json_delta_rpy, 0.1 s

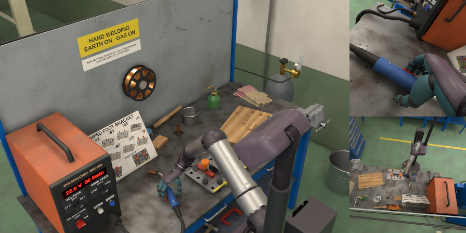R 593 -18 21, -15 21 -97, 30 94 16, 67, tips 15 5 123, 21 88 126, 4 88 125, -13 88 121, -27 88 109. Base. Camera -373 750 1332, 63 -53 -57, -67 -74 -5

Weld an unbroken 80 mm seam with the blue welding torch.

{"arm": {"position": {"x": 0.4, "y": 0.0, "z": 8.7}, "grip": 0.65}}
